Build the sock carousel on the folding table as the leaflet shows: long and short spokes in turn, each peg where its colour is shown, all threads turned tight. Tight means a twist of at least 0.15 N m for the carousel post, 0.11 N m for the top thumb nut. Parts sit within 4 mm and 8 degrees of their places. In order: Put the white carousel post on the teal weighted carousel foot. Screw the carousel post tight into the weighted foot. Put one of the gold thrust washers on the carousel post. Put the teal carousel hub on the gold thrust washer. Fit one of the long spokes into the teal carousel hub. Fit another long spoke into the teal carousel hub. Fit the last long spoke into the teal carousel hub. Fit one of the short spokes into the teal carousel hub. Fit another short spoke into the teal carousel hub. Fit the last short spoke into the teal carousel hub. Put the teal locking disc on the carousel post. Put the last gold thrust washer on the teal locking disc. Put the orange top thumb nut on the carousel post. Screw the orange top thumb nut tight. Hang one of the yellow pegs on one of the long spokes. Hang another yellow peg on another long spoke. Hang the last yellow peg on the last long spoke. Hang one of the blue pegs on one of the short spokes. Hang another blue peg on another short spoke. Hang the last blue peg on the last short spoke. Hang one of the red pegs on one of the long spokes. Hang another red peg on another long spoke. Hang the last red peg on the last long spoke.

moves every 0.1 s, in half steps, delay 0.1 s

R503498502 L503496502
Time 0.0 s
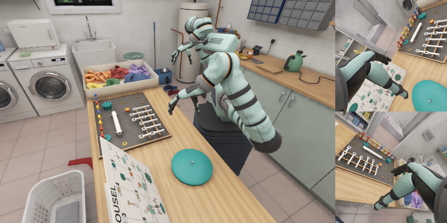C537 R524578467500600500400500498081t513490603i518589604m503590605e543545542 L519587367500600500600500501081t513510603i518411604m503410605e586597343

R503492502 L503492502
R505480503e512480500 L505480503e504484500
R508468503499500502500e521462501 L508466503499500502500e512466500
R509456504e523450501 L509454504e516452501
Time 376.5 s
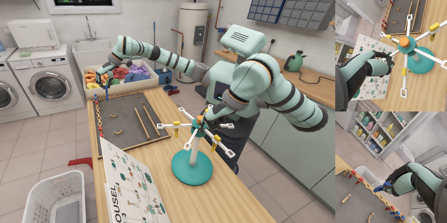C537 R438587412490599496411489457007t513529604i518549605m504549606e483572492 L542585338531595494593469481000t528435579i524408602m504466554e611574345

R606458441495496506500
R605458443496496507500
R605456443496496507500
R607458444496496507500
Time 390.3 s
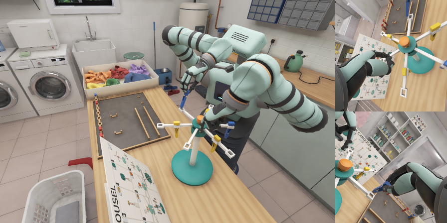C537 R523576385471594482419466452007t513529605i517550605m504548606e508542463 L542585338530595494593469481000t528435579i524408602m504466554e611574345

R500498504
R497498505
hold
hold
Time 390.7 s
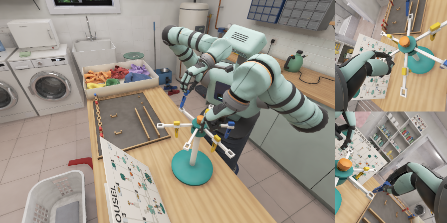C537 R523576386471594482419466452007t513529605i517550605m504548606e507543463 L542585338530595494593469481000t528435579i524408602m504466554e611574345

hold
R507506504503494508500
R511514505504490513500
R512514508t500511497m500494497
R512506508502498501500
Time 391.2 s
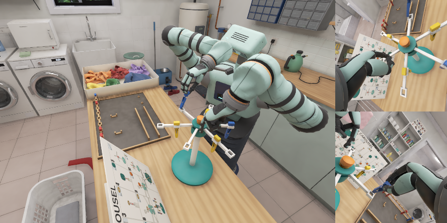C537 R524578386466592482423462448007t513529605i517550605m504548606e507543463 L542585338530595494593469481000t528435579i524408602m504466554e611574345

R506500505506498492500
R496498498509500482500
R486500493513500475500
R480504490517500471500
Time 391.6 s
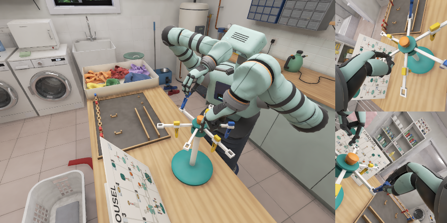C537 R524579387472595486421469446007t513529605i517549605m504548606e507544463 L543585338530595494593469481000t528435579i524408602m504466554e611574345

R478508491517500471500
R479516492513500473500
R488526496508500484500
R497534501
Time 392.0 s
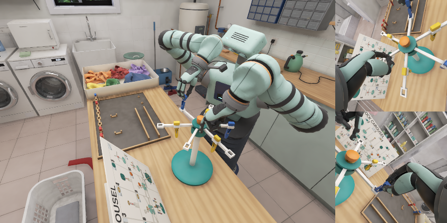C537 R520582384493600499417494444007t513529605i517549605m504548606e503548461 L542585338530595494593469481000t528435579i524408602m504466554e611574345

R503538504
R504540502
R500530500
R499518502
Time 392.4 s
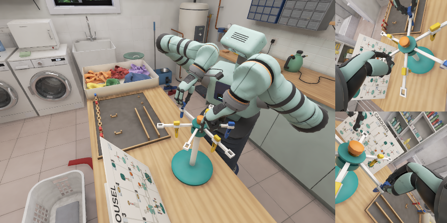C537 R520591384495600500417496444007t513529605i517549605m504548606e500552460 L543585338530595494593469481000t528435579i524408602m504466554e611574345

R501508503
hold
hold
hold
Rt500506498i500497499m500497499
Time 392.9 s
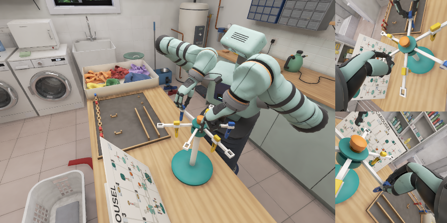C537 R520594384495600500417496444007t513529605i517549605m504548606e499553460 L542585338530595494593469481000t528435579i524408602m504466554e611574345

Rt500501500i500499500m500499500
Rt500499500i500501500m500501500
Rt500499500i500502500m500502500
Rt500498500i500503500m500503500
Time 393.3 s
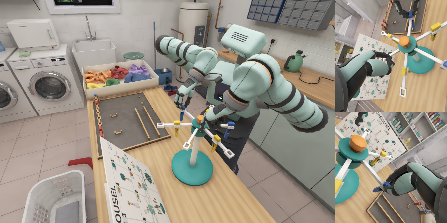C537 R520594384495600500417496444011t513527605i517551605m504550606e499553460 L542585338530595494593469481000t528435579i524408602m504466554e611574345

Rt500497500i500503500m500503500
Rt500492499i500508500m500508499
Rt500488499i500513500m500513499
Rt500488500i500513500m500514500
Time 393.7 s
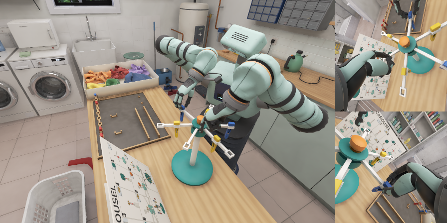C537 R520594384495600500417496444021t513522605i517556605m504555606e499553460 L542585338530595494593469481000t528435579i524408602m504466554e611574345

Rt500492500i500508500m500509500
hold
hold
hold
hold
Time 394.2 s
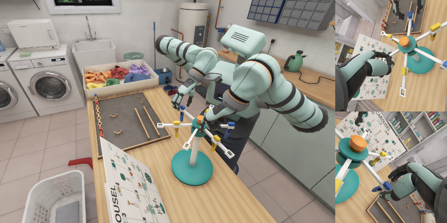C537 R520594384495600500417496444041t513513605i517567605m503567605e499553460 L542585338530595494593469481000t528435579i524408602m504466554e611574345

R501484503e498506495
R501462503
R501448503
R504448502
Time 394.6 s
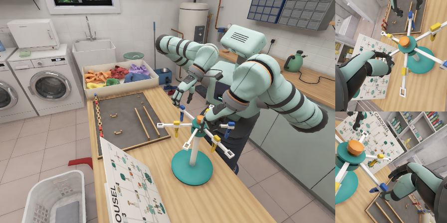C537 R520589384496600500417496444042t513512605i517567605m503567605e500552460 L542585338530595494593469481000t528435579i524408602m504466554e611574345

R504462502
R501482503
R501494503
hold
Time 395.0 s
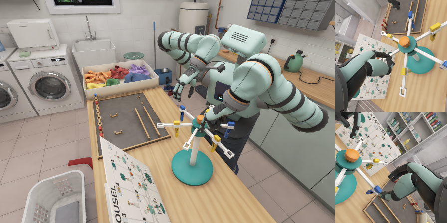C537 R520582384495600500417496444042t513512605i517567605m503567605e502549461 L543585338530595494593469481000t528435579i524408602m504466554e611574345

hold
L504496502
L506496496 B499497500
L507498490 B497494500
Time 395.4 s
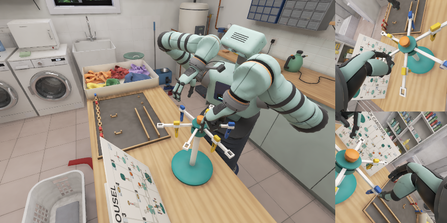C537 R520582384495600500417496444042t513512605i517567605m503567605e502549461 L543585337530595494593469481000t528435579i524408602m504466554e611574345

L508496488 B496492499
L510496485 B495490499
L512496481 B495488499
L513496478 B494488499
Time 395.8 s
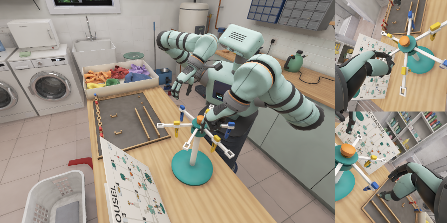C537 R518582388495600500417496444042t513512605i517567605m503567605e501549465 L543586337530595494593469481000t528435579i524408602m504466554e611574348

L513498475500498500500 B494488499
L515498479 B495488499
L513498482 B495490499
L509498487 B496492499
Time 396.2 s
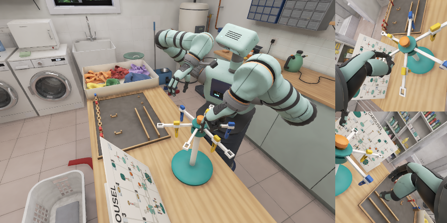C537 R515582394495600500417496444042t513512605i517567605m503567605e498549470 L543585338530595494593469482000t528435579i524408602m504466554e609575353

L507496490 B498494500
L505496494
hold
hold
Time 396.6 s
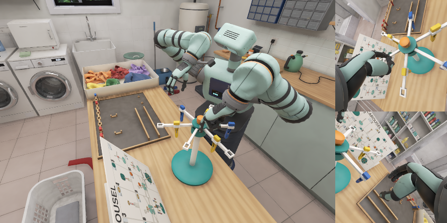C537 R514582396496600500417496444042t513512605i517567605m503567605e497549473 L542585338530595494593469482000t528435579i524408602m504466554e608574356

hold
hold
hold
hold
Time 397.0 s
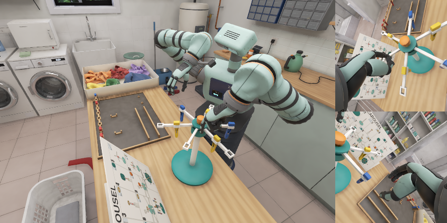C537 R514582396495600500417496444042t513512605i517567605m503567605e497549473 L543585337530595494593469482000t528435579i524408602m504466554e608574355

hold
hold
R470498497500502500500 L530498515
R436502495500506500500 L558498531
R409506499499508497500 L574498553
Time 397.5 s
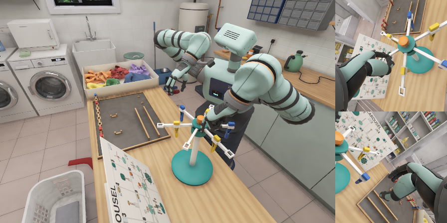C537 R512583395496600500417496445042t513512605i517567605m503567605e496550473 L545585338530595494593469482000t528435579i524408602m504466554e611575354

R390512510499508497500 L577500574
R386518533498508499500 L556508590
R389522552498506499500 L530520593
R396526567500504500500 L513536560
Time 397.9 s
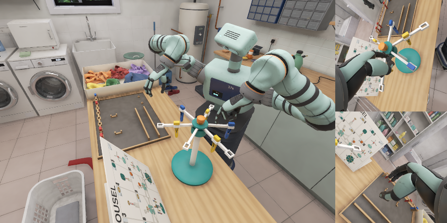C537 R486586398498600500413498450042t513512605i517567605m503567605e485560483 L560588355530595493594470482000t528435579i524408602m504466554e631576349

R403530575500504500500 L505544521
R406530576 L508530493
R410530578500502500500 L511508478
R412528579500504500500 L511498470
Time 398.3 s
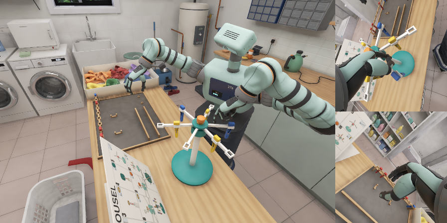C537 R466593412498600500412499452042t513512605i517567605m503567605e480567496 L561595360530595494593469482000t528435579i524408602m504466554e633580348

R410528578 L507496463e495514497
R408528577502504501500 L499498457
R408530577 L491500451
R408530577500502500500 L482498451
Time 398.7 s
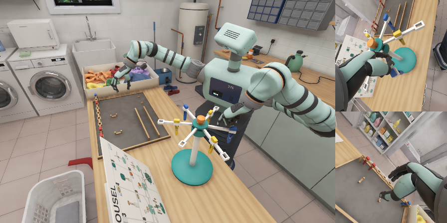C537 R443601431499600500411499455042t513512605i517567605m503567605e479575514 L561595350530595495593469482000t528435579i525408602m504466554e632582348

R408528577500504500500 L473496455
R409530580 L462496463
R410528578 L457498470
R410528578499504502500 L454498480
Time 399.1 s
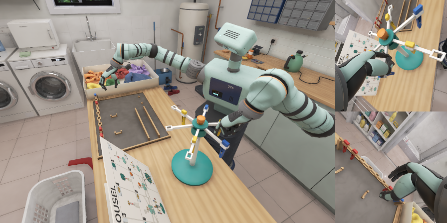C537 R424607445499600501410500456042t513512605i517567605m503567605e479578521 L556595341531595495593469481000t528435579i525408602m504466554e625582348

R411528576 L453498490
R411528576500504500500 L456498498497498501500
R411532576 L460496505
R417542568499502502500 L464496509
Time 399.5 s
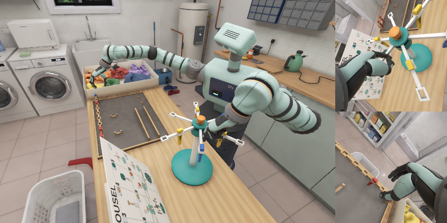C537 R403614462500600500409500458042t513512605i517567605m503567605e478582521 L545595338531595495593469482000t528435579i525408602m504466554e614581351

R429554558499502502500 L472494511
R457556537 L494484504
R483550516 L515472496
R498526504 L523456494
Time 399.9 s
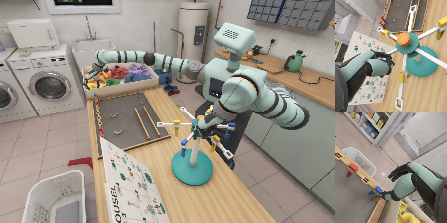C537 R386626475501600500409500459042t513512605i517567605m503567605e475589514 L539594339531595494593469482000t528435579i524408602m504466554e608580354

R504504500 L521450497
L513466500
R503498499500502500500
R504498497
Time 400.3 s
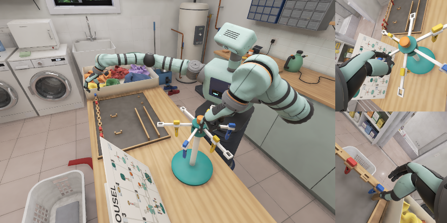C537 R386630476500600500409500459042t513512605i517567605m503567605e475591514 L542586338530595494593469482000t528435579i524408602m504466554e608574355

L503498499
hold
hold
hold
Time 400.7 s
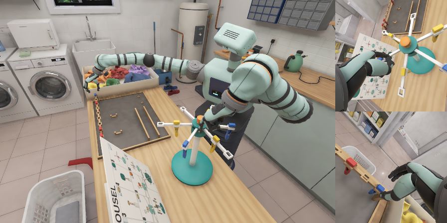C537 R385630475500600500408500460042t513512605i517567605m503567605e475591514 L542586338531595494593469482000t528435579i524408602m504466554e608574355

R506494501 L504498502
R507494499
hold
hold
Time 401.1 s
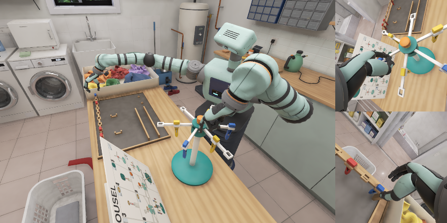C537 R386630475500600500408500460042t513512605i517567605m503567605e475591514 L542586338531595494593469483000t528435579i524408602m504466554e608574355

R504496500
hold
R504506500t500506500i500495500m500495500
R506522501
R506530501t500506500i500495500m500495500
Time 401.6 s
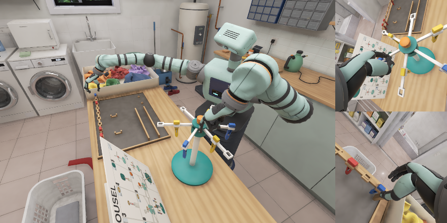C537 R386631475500600500408500460037t513515605i517564606m503564605e475591514 L542586338531595494593469483000t528435579i524408602m504466554e608574355

R504524500500498500500t500505500i500494500m500495500
R504516500t500504500i500494500m500495500
R505506498t500504500i500494500m500495500
R505500498t500505500i500494500m500495500
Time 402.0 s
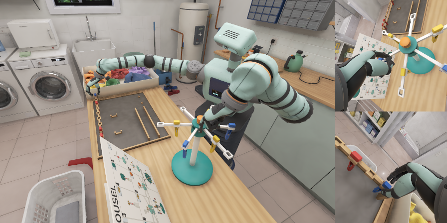C537 R386637475500600500409500459023t513521605i517557606m504557605e475594515 L542586338531595494593469482000t528435579i524408602m504466554e608574355

Rt500505500i500494500m500495500
Rt500505500i500494500m500495500
Rt500505500i500494500m500495500
Rt499505500i500494500m500495500
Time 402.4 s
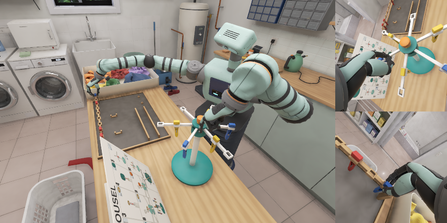C537 R386637475500600500409500459011t513527605i517550606m504551606e475594515 L542586338531595494593469483000t528435579i524408602m504466554e608574355

Ri500498500m500494500
Rt500500499i500499499m500496499
Rt501506498i500494498m500499499
Rt501510497i500492497m500498498
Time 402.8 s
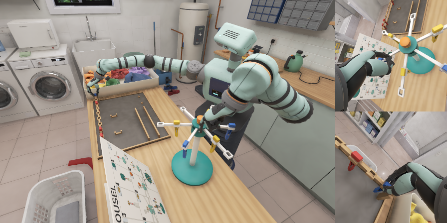C537 R386637475500600500409500459009t513527605i518549606m503549606e475594515 L542586338531595494593469483000t528435579i524408602m504466554e608574355

Rt501514496i500490497m500497498
Rt501513496i499491497
hold
Rt501512496
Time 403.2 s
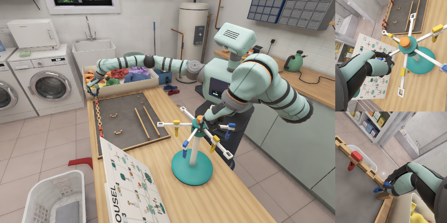C537 R386637475500600500409500459007t513528605i518548606m503549605e475594515 L542586338531595494593469482000t528435579i524408602m504466554e608574355

R504484502
R505464503
R506440501
R504416500
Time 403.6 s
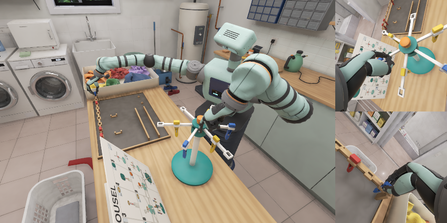C537 R386633475500600500409500459007t513529605i517548606m503549605e475593515 L542586338531595494593469483000t528435579i524408602m504466554e608574355

R504398500
R505384498
R521388486
R549400464501500503500e513454509
